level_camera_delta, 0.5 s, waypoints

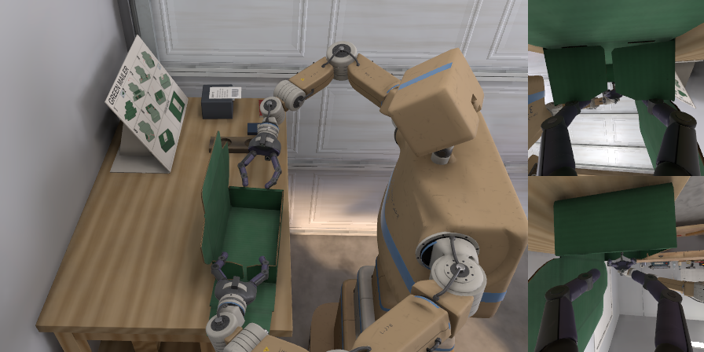R -13 893 960, -19 39 -90, 97 -8 -24, 46, tips 0 -32 146, 0 31 146. L -44 927 725, 11 21 97, -99 -2 12, 75, tips 0 46 146, 0 -46 147. Base. Camera 1825, 1 67 74, 100 -1 0

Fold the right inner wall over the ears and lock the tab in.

R497493466546588444499t500500500i500500500 L501498498500499499510t500504500i500495500 B500500500
